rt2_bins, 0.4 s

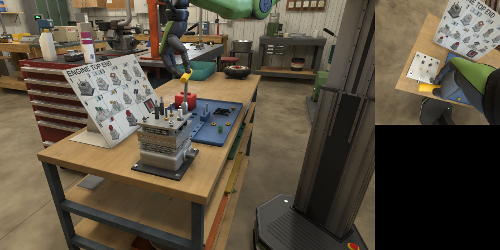R 640 -166 1100, -22 53 -82, 30 -76 -58, 12, tips 13 33 124, 20 55 124, 4 64 126, -12 70 121. Base. Camera 995 399 1240, -50 -76 -42, -84 55 -1

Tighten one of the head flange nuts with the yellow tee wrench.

0 128 128 128 128 128 128 214 121 104 137 128 132 129 128 139 132 128 135 129 128 128 128
